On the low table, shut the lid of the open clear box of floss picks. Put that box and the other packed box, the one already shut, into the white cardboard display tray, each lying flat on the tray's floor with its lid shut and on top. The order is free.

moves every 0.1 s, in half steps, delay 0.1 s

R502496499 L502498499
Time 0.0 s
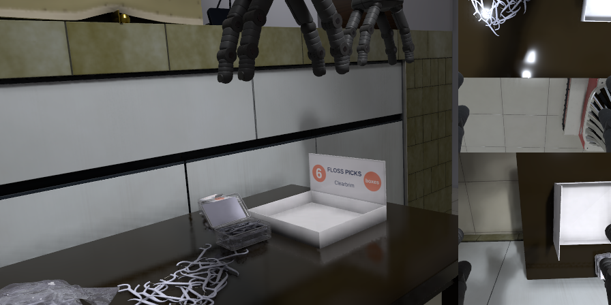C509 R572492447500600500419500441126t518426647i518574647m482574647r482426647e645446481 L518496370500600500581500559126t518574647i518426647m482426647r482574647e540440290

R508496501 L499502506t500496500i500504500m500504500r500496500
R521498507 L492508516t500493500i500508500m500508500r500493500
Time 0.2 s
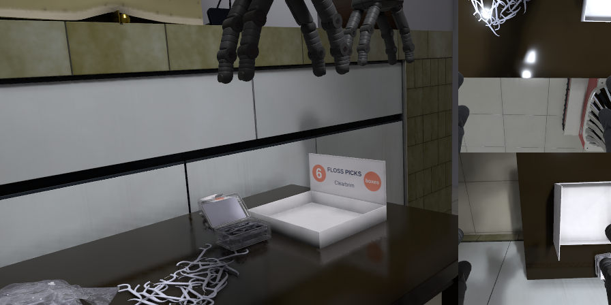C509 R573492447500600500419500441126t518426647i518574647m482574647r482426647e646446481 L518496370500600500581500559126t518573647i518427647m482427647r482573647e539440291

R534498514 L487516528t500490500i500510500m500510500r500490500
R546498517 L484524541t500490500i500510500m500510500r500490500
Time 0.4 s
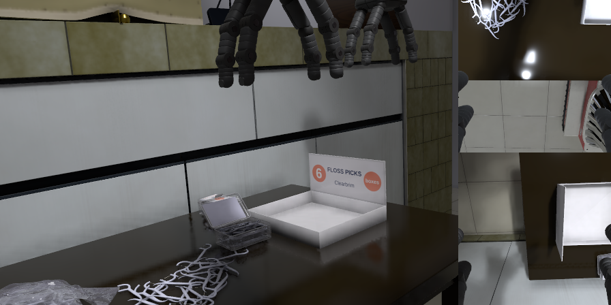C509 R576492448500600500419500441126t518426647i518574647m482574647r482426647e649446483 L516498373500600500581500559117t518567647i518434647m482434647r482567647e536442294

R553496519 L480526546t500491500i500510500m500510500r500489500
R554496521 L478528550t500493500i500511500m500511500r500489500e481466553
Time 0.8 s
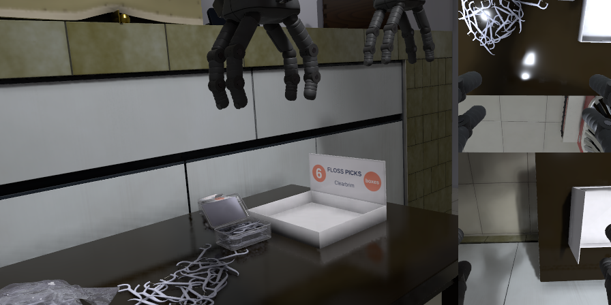C509 R587492453499600500419500441126t518426647i518574647m482574647r482426647e659447490 L512505384500600499581500559094t518557647i518446647m482446647r482554647e531436305

R538498513 L472538562t500494500i500511500m500511500r500489500e480466579
R530498509 L469544570t500493500i500511500m500511500r500489500
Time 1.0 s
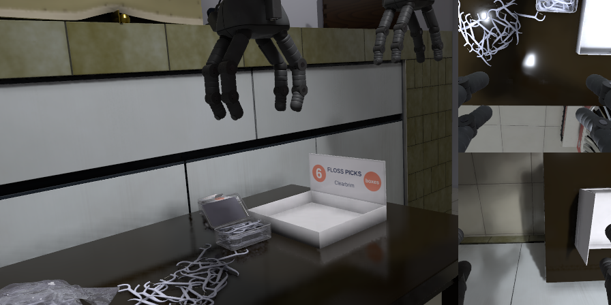C509 R591492454500600500419500441126t518426647i518574647m482574647r482426647e663447492 L509509390500600499581500559085t518553647i518453647m482453647r482547647e529431314

R518496506 L466546577503502500500t500492500i500512500m500512500r500489500
L465546578t500491500i500512500m500512500r500488500
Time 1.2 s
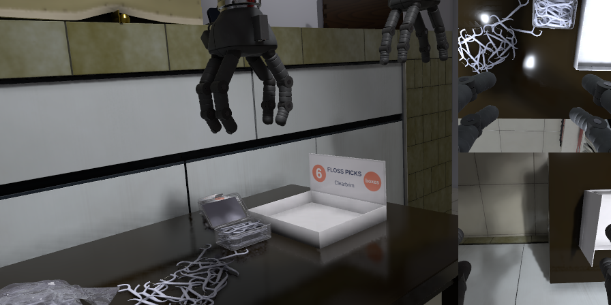C509 R593492455500600500419500441126t518426647i518574647m482574647r482426647e665447493 L505515399501600499581500558074t518549647i518459647m482459647r482541647e527430324

R502496499 L463548582t500491500i500512500m500512500r500488500
R502498499 L466548580t500491500i500511500m500511500r500489500
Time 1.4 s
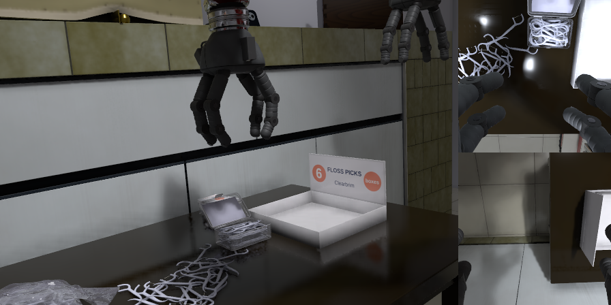C509 R593492455500600500419500441126t518426647i518574647m482574647r482426647e665447493 L501520408501600499581500558061t518543647i518466647m482466647r482534647e524430335

L464548581t500491500i500505500m500505500r500495500
L463546580t500490500i500504500m500504500r500495500
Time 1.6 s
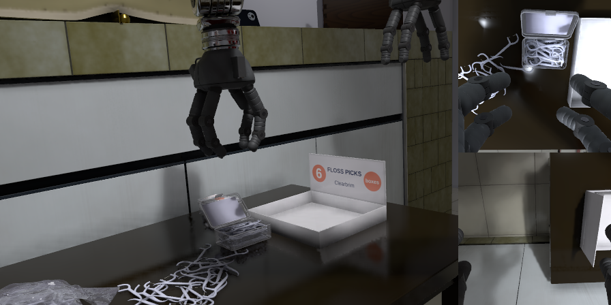C509 R593492455500600500419500441126t518426647i518574647m482574647r482426647e665447493 L497526416501600499581500558050t518537647i518472647m482472647r482529647e523433346

L467542574t500490500
L472536565t500497499i500506499m500506499r500494499e493542569
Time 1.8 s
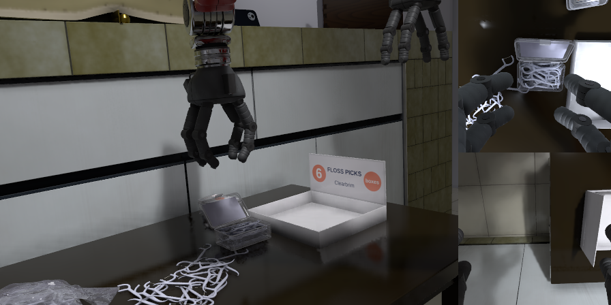C509 R593492455500600500419500441126t518426647i518574647m482574647r482426647e665447493 L494531425501600499581500558043t518531647i518473647m482473647r482527647e522436356

L477526548501502502500t500491497i500516495m500516495r500484495e493542546
L485516532t500497500i500500499m500500499r500501500e496530531
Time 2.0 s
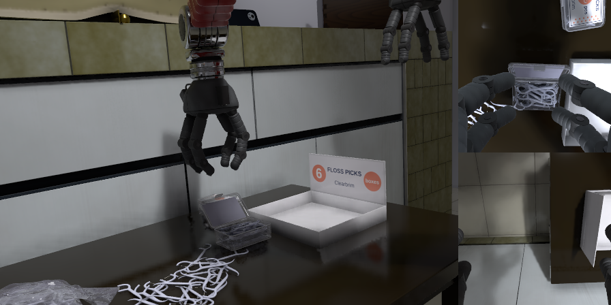C509 R593492455500600500419500441126t518426647i518574647m482574647r482426647e665447493 L491535430501600499582500558035t518529646i518478646m482478646r482522646e521441362

L492506516t500495499i500503499m500503499r500497499e499514518
Lt500501501i500492502m500492502r500508502e499506506
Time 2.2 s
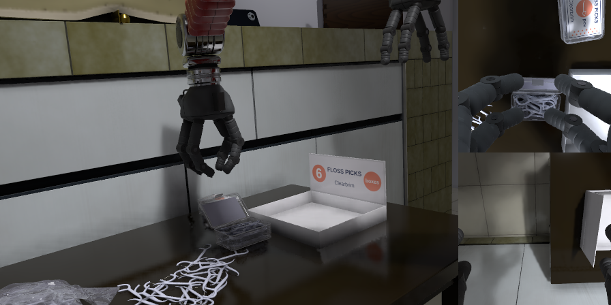C509 R593492455500600500419500441126t518426647i518574647m482574647r482426647e665447493 L490536433501600499582500557031t518525646i518479645m482479645r482521646e521443364

Lr500505501
Lt500501501
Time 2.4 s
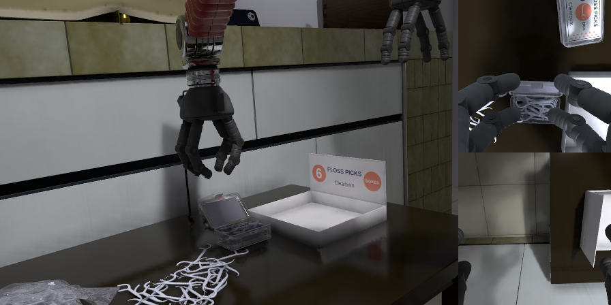C509 R593492455500600500419500441126t518426647i518574647m482574647r482426647e665447493 L490536432501600500582500557033t518526646i518476646m482476646r482524646e521443364

hold
hold
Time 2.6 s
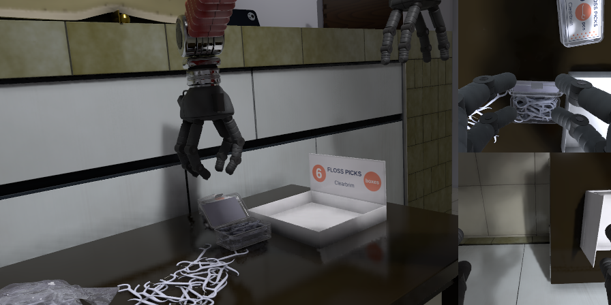C509 R593492455500600500419500441126t518426647i518574647m482574647r482426647e665447493 L490536433500600500582500557035t518526646i518475646m482475646r482526646e521443364

R502496499 L500494497
R502494499 L500492497
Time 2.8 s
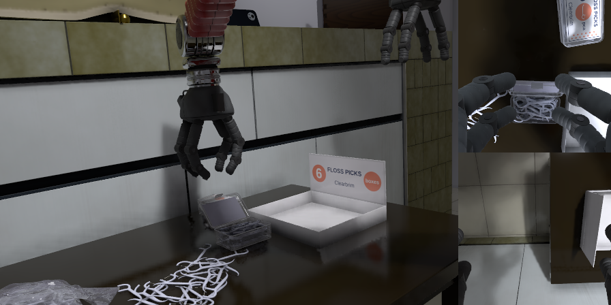C509 R593492455500600500419500441126t518426647i518574647m482574647r482426647e665447493 L490536432500600500582500557036t518526647i518475646m482475646r482526646e521443364

hold
R500496497
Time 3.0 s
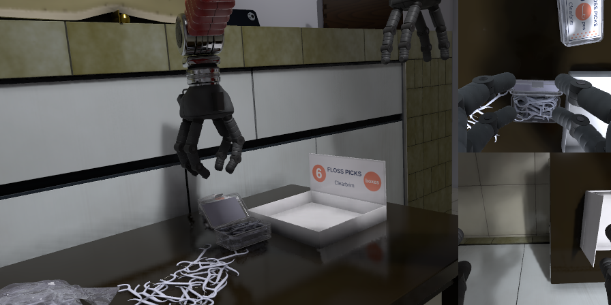C509 R594492455500600500419500441126t518426647i518574647m482574647r482426647e665447493 L490535432500600500582500557036t518526647i518475646m482475646r482526646e521443364

hold
hold
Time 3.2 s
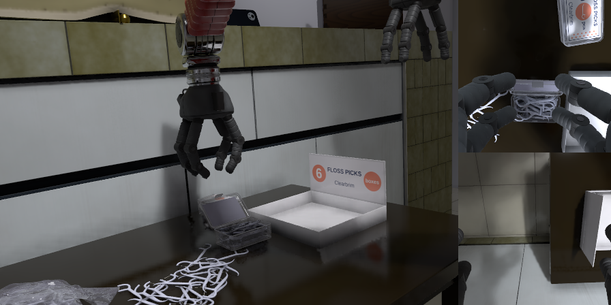C509 R593492455500600500419500441126t518426647i518574647m482574647r482426647e665447493 L490535432500600500582500557036t518526647i518475646m482475646r482526646e521443364

L498504507
L492514516501500502500e494526515
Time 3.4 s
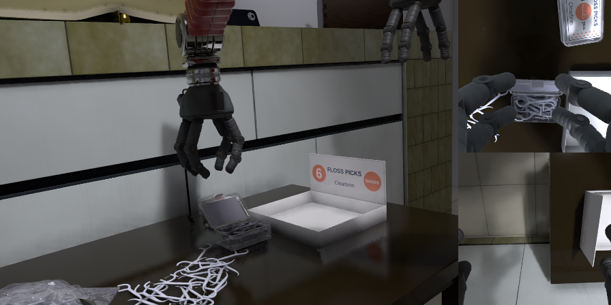C509 R593492455500600500419500441126t518426647i518574647m482574647r482426647e664447493 L490536433500600500582500557036t518526647i518475646m482475646r482526646e521443364

L487528528e495542527
L482538532e498546537
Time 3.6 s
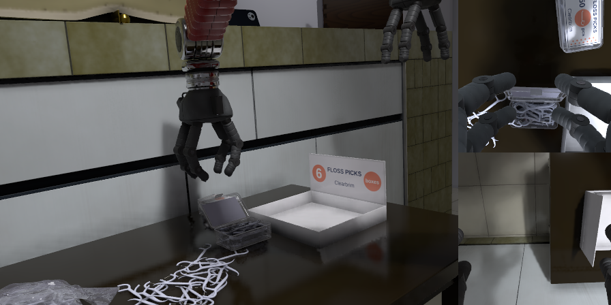C509 R593492455500600500419500441126t518426647i518574647m482574647r482426647e665447493 L488539436500600500582500557036t518526647i518475646m482475646r482526646e520448367

L488548527e501544540
L494554515e502536532
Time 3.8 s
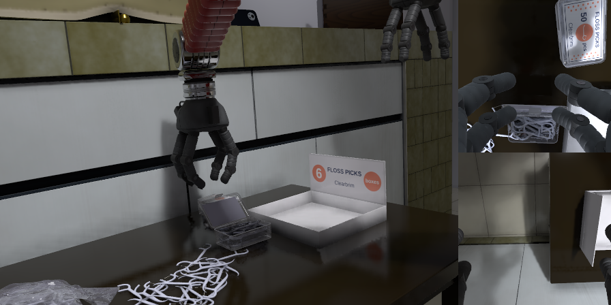C509 R593492455500600500419500441126t518426647i518574647m482574647r482426647e665447493 L487545439500600500582500557036t518526647i518475646m482475646r482526646e520453371

L497544505e499530518
L502530499e499520508
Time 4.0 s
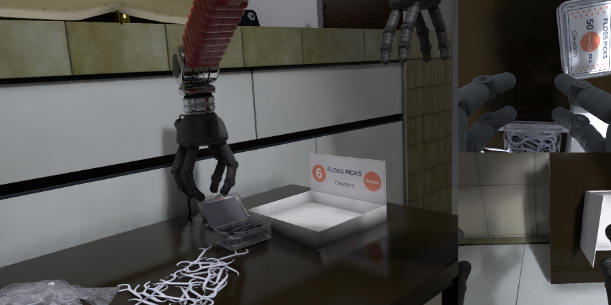C509 R593492455500600500419500441126t518426647i518574647m482574647r482426647e665447493 L486550440500600500582500557036t518526647i518475646m482475646r482526646e520456373

L507512489
L514490479
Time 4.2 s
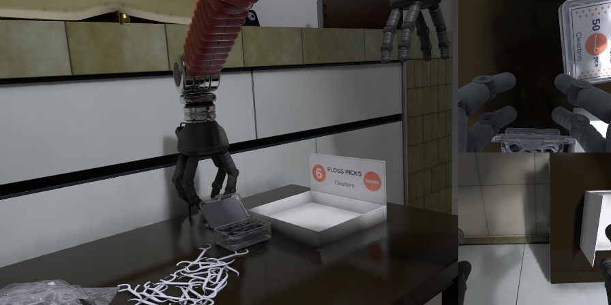C509 R593492455500600500419500441126t518426647i518574647m482574647r482426647e665447493 L487552439500600500582500557036t518526647i518475646m482475646r482526646e520456373

L517478474
L519476475
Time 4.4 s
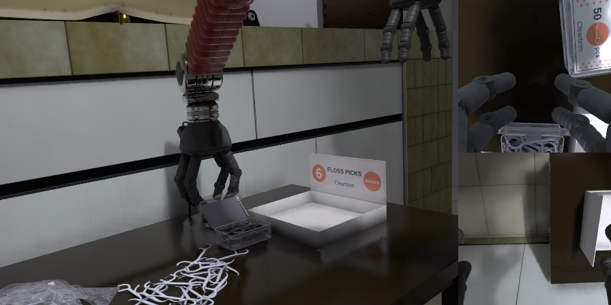C509 R593492455500600500419500441126t518426647i518574647m482574647r482426647e665447493 L489550436500600500582500557036t518526647i518475646m482475646r482526646e519453369

L517480474
L517482474
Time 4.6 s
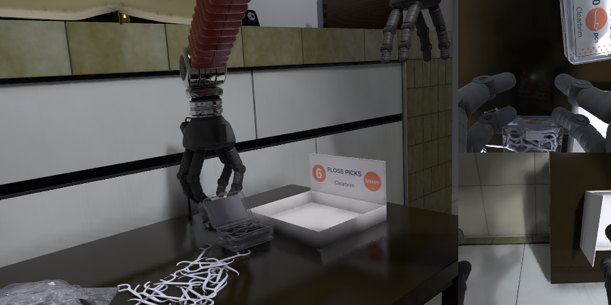C509 R593492455500600500419500441126t518426647i518574647m482574647r482426647e665447493 L490548434500600500582500557036t518526647i518475646m482475646r482526646e519451366

L517484474
L520488474
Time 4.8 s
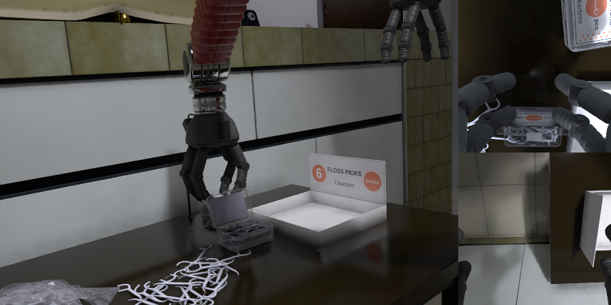C509 R593492455500600500419500441126t518426647i518574647m482574647r482426647e665447493 L492547431500600500582500557036t518526647i518475646m482475646r482526646e519449363

L519490472501500502500
L517492474505500503500
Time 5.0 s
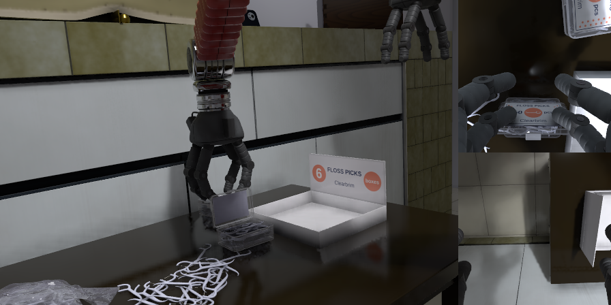C509 R593492455500600500419500441126t518426647i518574647m482574647r482426647e665447493 L494546428499600501582500557036t518526647i518475646m482475646r482526646e519447360

L517496474505500503500
L517502474505500503500
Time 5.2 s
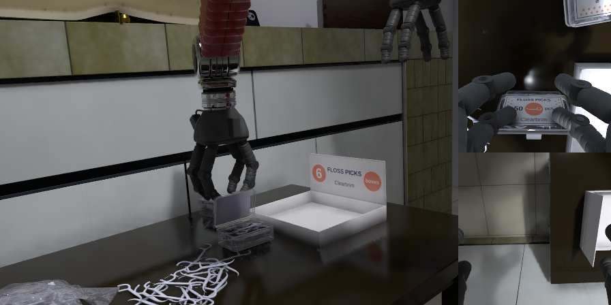C509 R593492455500600500419500441126t518426647i518574647m482574647r482426647e665447493 L496546426498600503582500557036t518526647i518475646m482475646r482526646e518446356

L517506474507500505500
L517508476508500504500
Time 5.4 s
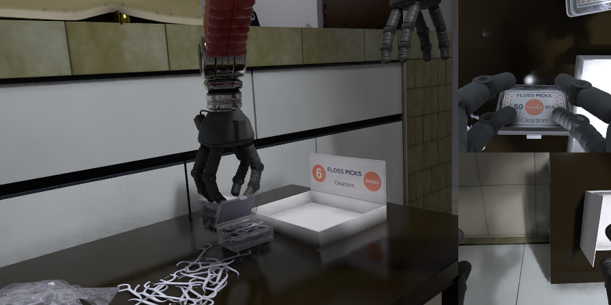C509 R593492455500600500419500441126t518426647i518574647m482574647r482426647e665447493 L498547423496600505582500557036t518526647i518475646m482475646r482526646e518445352

L516510478508500504500
L514514479507500505500
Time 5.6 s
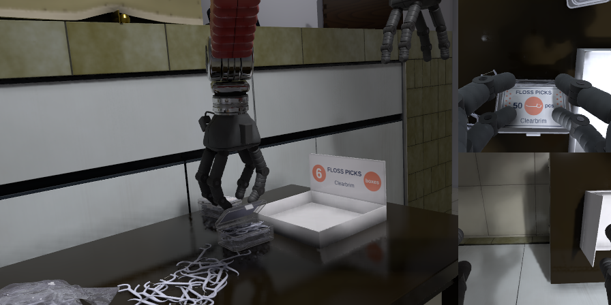C509 R593492455500600500419500441126t518426647i518574647m482574647r482426647e665447493 L499548421494599509582500557036t518526647i518475646m482475646r482526646e518445348

L514518482
L509520485e496514488
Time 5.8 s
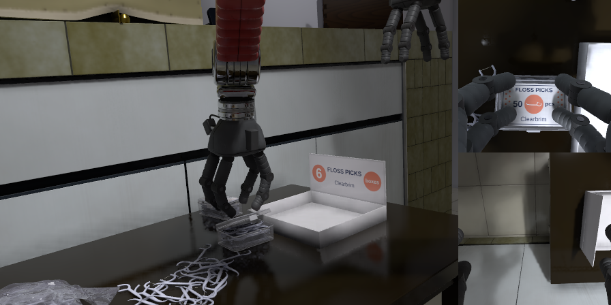C509 R593492455500600500419500441126t518426647i518574647m482574647r482426647e665447493 L501550419493599510582500557036t518526647i518475646m482474646r482526646e518445347

L507522489e495518497
L505522493e497512502
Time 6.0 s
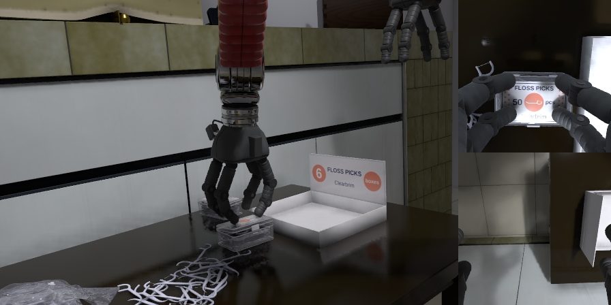C509 R593492455500600500419500441126t518426647i518574647m482574647r482426647e665447493 L501553418493599510582500557036t518526647i518475646m482474646r482526646e517446346

Re502494499 L503520495e498510507
L502524496m500500501e497510510
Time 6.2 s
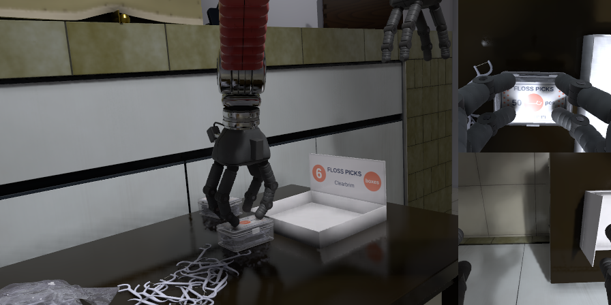C509 R594492455500600500419500441126t518426647i518574647m482574647r482426647e665447493 L502553418492599510582500557036t518526647i518475646m482474645r482525646e517447346

L501522494m500500502
hold
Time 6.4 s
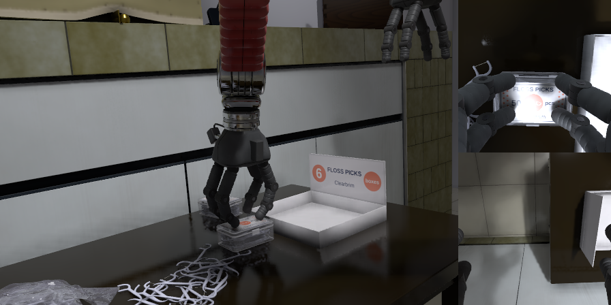C509 R594492455500600500419500441126t518426647i518574647m482574647r482426647e665446493 L502553418493599510582500557036t518526647i518475646m482473645r482525645e517447347

Lr500502502
Lm500501503
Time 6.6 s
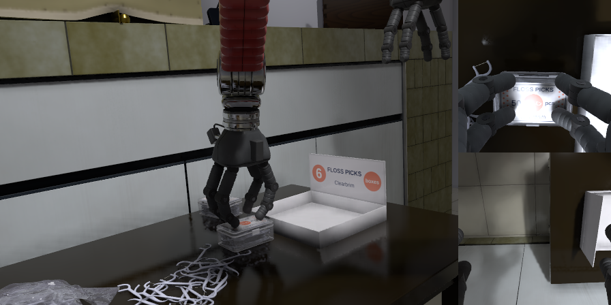C509 R594492455500600500419500441126t518426647i518574647m482574647r482426647e665446493 L502553418493599509582501557036t518526647i518475646m482473645r482525645e517447347

L501518494
L501506494m500501503r500502503
